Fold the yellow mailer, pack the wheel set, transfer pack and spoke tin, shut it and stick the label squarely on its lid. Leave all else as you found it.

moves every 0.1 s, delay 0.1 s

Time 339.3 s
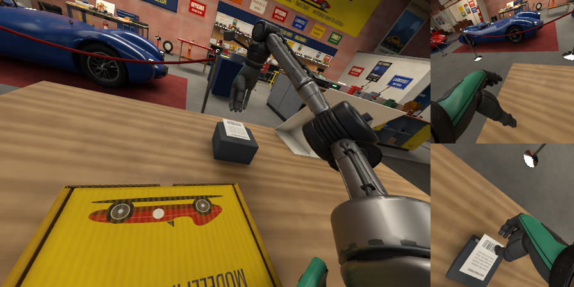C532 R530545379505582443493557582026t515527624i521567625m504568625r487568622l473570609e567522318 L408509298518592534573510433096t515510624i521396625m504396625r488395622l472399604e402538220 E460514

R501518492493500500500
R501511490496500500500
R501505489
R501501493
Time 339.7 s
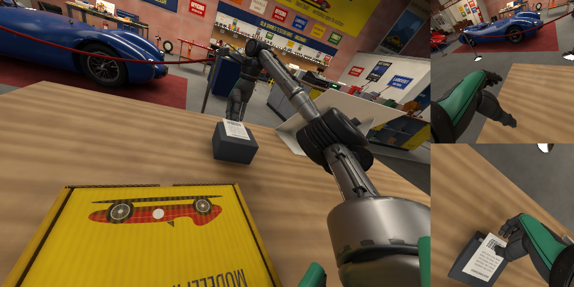C532 R531552376505577436494564576026t515527624i521567625m504568625r487568622l473570609e569524318 L408509298518592534573510433096t515510624i521396625m504396625r488395622l472399604e402538220 E460514

hold
hold
hold
Rt500503500i500495500m500495500r500495500l500495500
R500498500
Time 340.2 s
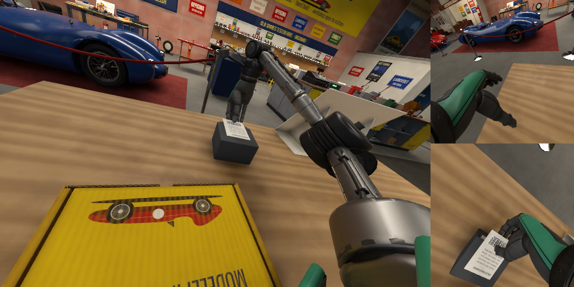C532 R531552374505576436494564576024t515527624i521566625m504567625r487566622l472568610e571525318 L408509298518592534573510433096t515510624i521396625m504396625r488395622l472399604e402538220 E460514

Rt500503500i500495500m500495500r500494500l500494500
Rt500503500i500495500m500495500r500494500l500494500
Ri500495500m500495500r500494500l500494500
Rt500503501i500495500m500495500r500494500l500494500
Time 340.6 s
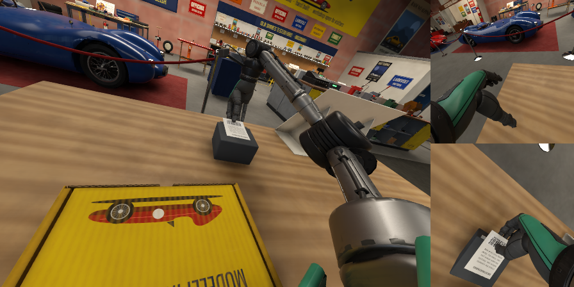C532 R531552374505576436494564576014t515531624i521560626m504560625r487559622l472561610e571525318 L408509298518592534573510433096t515510624i521396625m504396625r488395622l472399604e402538220 E460514

Rt500503500i500495500m500495500r500494500l500494500
Rt500504500i500494500m500495500r500494500l500494500
Rt500505500i500494500m500495500
Rt500505500m501495500
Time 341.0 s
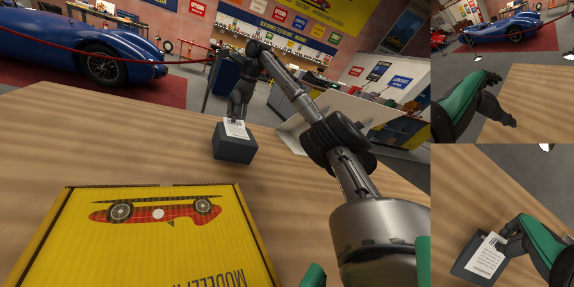C532 R531552374505576436494564576005t515534624i521554626m503554625r487552622l472554610e571525318 L408509298518592534573510433096t515510624i521396625m504396625r488395622l472399604e402538220 E460514

Rt500504498i500496498m501499499r500496500l500496500
Rt501510496i500492496m500499498
Rt502517494i499491496m500498498
Rt502517494
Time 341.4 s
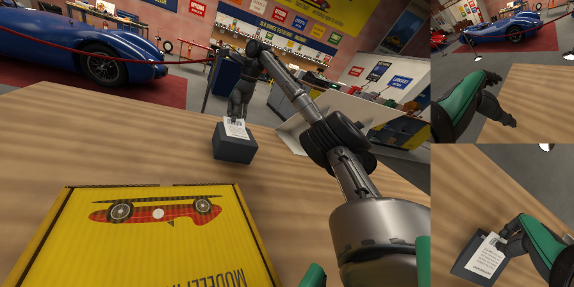C532 R531552374505576436494564576000t515536624i521550625m504551624r487548622l472550610e570525318 L408509298518592534573510433096t515510624i521396625m504396625r488395622l472399604e402538220 E460514

hold
Rm500497499
R501498500
R501490496
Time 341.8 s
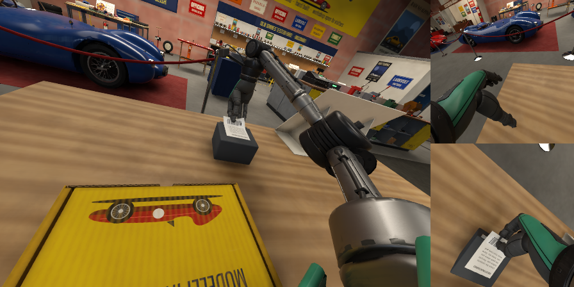C532 R531552374506576436494565576000t515537624i520551625m504551624r487547622l472549610e570525318 L408509298518592534573510433096t515510624i521396625m504396625r488395622l472399604e402538220 E460514

R501483493m500496498
R501479491t501514495i500493497e505489496
R501479489e508482495 L500499499
R502479487m501495498e509483495
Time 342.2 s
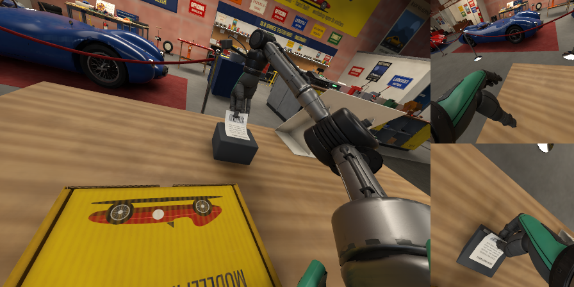C532 R531544370505577436494564576000t516540623i520550625m503551624r487547622l472549610e572520316 L408509298518592534573510433096t515510624i521396625m504396625r488395622l472399604e402539220 E460514

R502481487i500492497e509485494 Le499500499
R501480488e507483493
R502481487e507485493
R502479487501500500500e507482492
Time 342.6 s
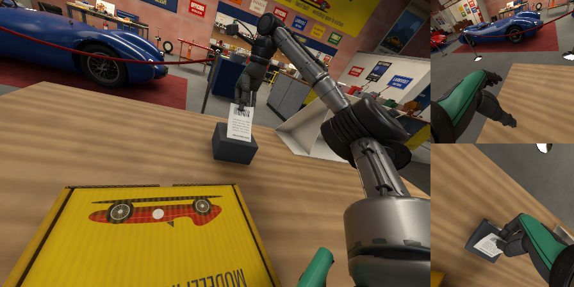C532 R532537366506577436494564576000t516539623i521550625m504550624r487547622l472549610e575515314 L408509298518592534573510433096t515510624i521396625m504396625r488395622l472399604e402538220 E460514

R501475488502500500500e506481490
R501469489503500500500e502479490
R501469492504500500500e501479490
R501482496e500488494
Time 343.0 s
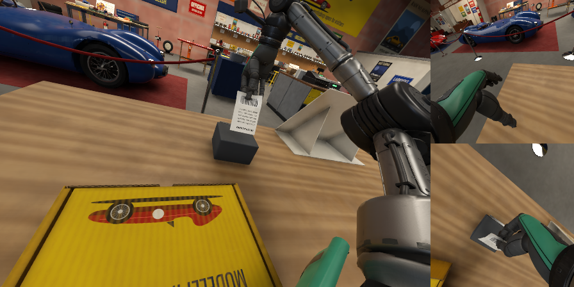C532 R532525361505579439494562579000t516539623i521550625m504550624r487547622l472549610e578507310 L408509298518592534573510433096t515510624i521396625m504396625r488395622l472399604e402538220 E460514

R500494499
hold
Ri499493498m500495497
R500498499 L500497499
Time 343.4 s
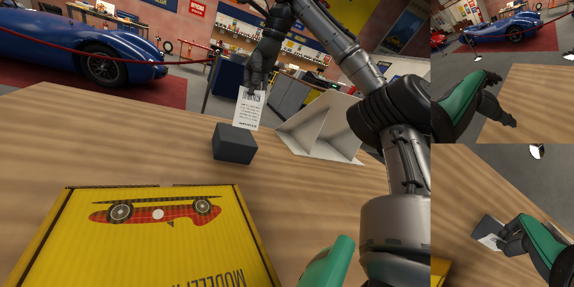C532 R532523360505580440494561579000t516539623i521550625m504550624r487547622l472549610e578504309 L408509298518592534573510433096t515510624i521396625m504396625r488395622l472399604e402538220 E460514

R501491498501500501500e502494498 L501491498501500501500e505496503
R502483498e502485497 L502482497e509489502
R502475497501500501500e500477496 L503475497e511479498
R502472497t500514495i499492497m501494497e497475497 L502472497e511474497
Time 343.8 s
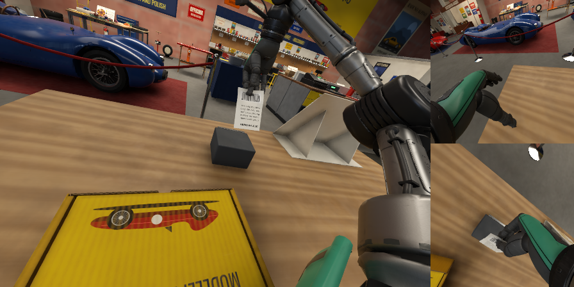C531 R530523362505580440493560580000t516539623i521550626m504550624r487547622l472549610e576506311 L406509298517592535574512433096t515510624i521396625m504396625r488395622l472399604e403541222 E460514

R501472499e495476497 L501472499500500500500e511474498
R499477501e495479498 L500477501e510477497
R499480501e496479497 L499480501e509478496
R500481500e497480497 L500481500e508479495
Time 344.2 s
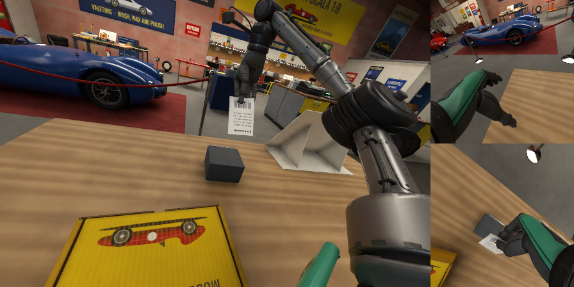C528 R524525368506580441491559580000t515539624i521550625m504549624r487547622l472549610e569510316 L401512303517592535574512434096t515510624i521396625m504396625r488395622l472399604e403544226 E460514

R500482499e497481497 L500482500e508481495
R500483500e496482498 L500483500e509481496
R499483501e495481497 L499483501e509481496
R498484501e494480497 L499484502e509481497
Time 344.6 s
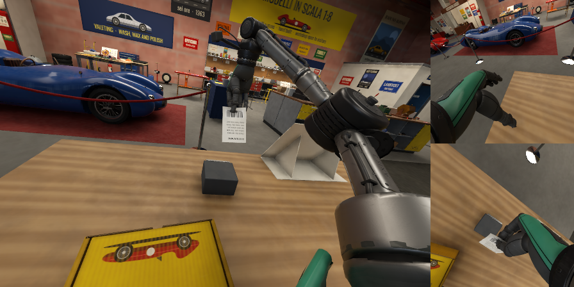C526 R519530373506580441491560580000t515539624i521550625m504549624r487547622l472549610e562513321 L397516307516592535575512435096t515510624i521396625m504396625r488395622l472399604e403547228 E460514

R499488501500500499500e495482497 L499489501499500500500e509485498
R499495502e497488498 L499496501e509492498
R499500502 L498501502e506499500
R499502501500500500500
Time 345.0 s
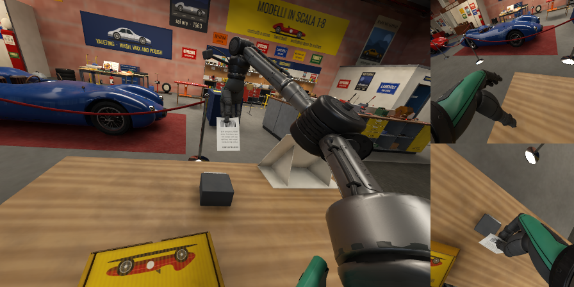C524 R514536378507580441491560580000t515539624i521550625m504549624r487547622l472549610e557516324 L392522311516592535575511435096t515510624i521396625m504396625r488395622l472399604e404551230 E460514

hold
hold
R501497498500500500500
B496501498
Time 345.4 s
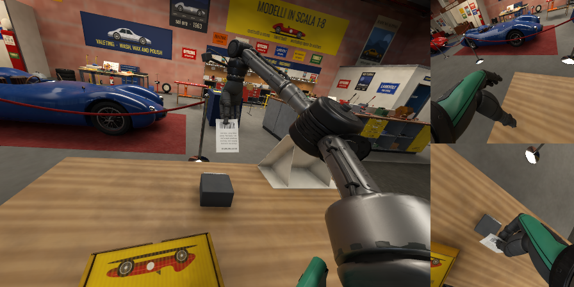C524 R514536378507580440491560579000t515539624i521550625m504549624r487547622l472549610e557516324 L392523311516592535575511435096t515510624i521396625m504396625r488395622l472399604e405551230 E460514

B485505491
R501498499 B471511483
B459515475
L504494492501500500500 B451518471
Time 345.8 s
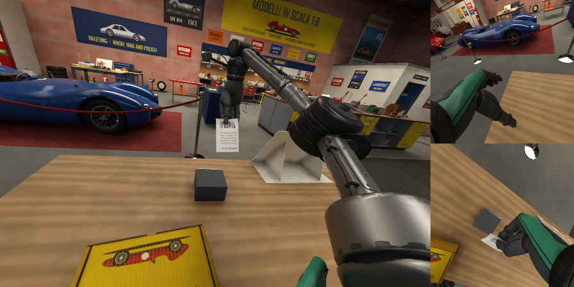C524 R515537378508579440491561579000t515539624i521550625m504549624r487547622l472549610e555516325 L392523311517593534575510435096t515510624i521396625m504396625r488395622l472399604e404551230 E460514

B449519470
B453517472
B463513477
L497502503 B477509485
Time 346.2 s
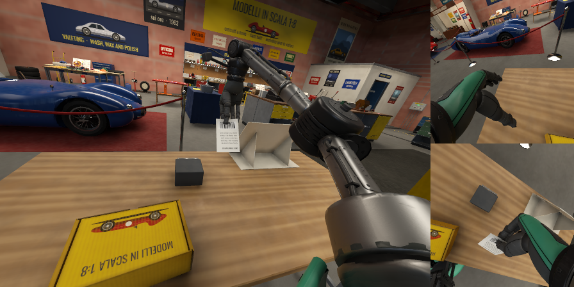C524 R514536378507580441491560580000t515539624i521550625m504549624r487547622l472549610e554516327 L392522311517592535575511435096t515510624i521396625m504396625r488395622l472399604e403552232 E460514

hold
hold
hold
hold
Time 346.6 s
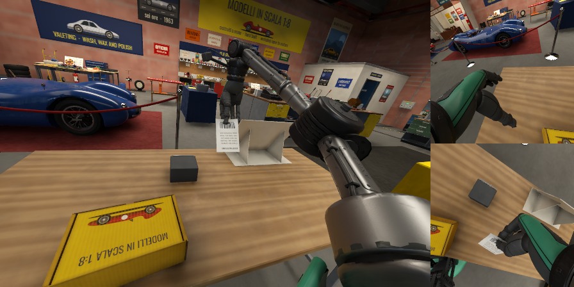C524 R514536378507580440491560579000t515539624i521550625m504549624r487547622l472549610e557516323 L392523311517592535576511435096t515510624i521396625m504396625r488395622l472399604e405551230 E460514

hold
hold
hold
hold
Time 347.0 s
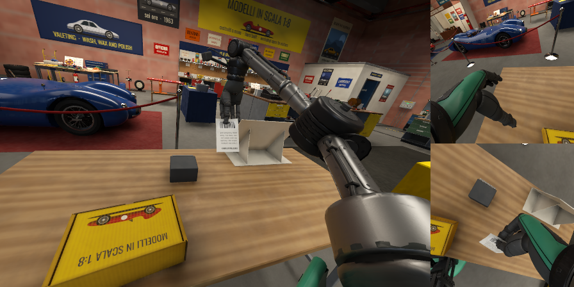C524 R514536378507580440491560579000t515539624i521550625m504549624r487547622l472549610e556516324 L392522311517592535575511435096t515510624i521396625m504396625r488395622l472399604e404551231 E460514

hold
Rt499514495i500493497m501494496
E504502
E522516
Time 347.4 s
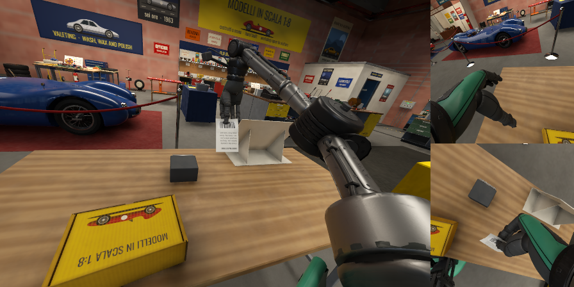C524 R514536378507580440491560579000t515539624i521550625m505549623r487547622l472549610e557516324 L392523311517592535575511435096t515510624i521396625m504396625r488395622l472399604e404551230 E460514

L500500500 E552538
E581560
R500500500 E596571
E589566
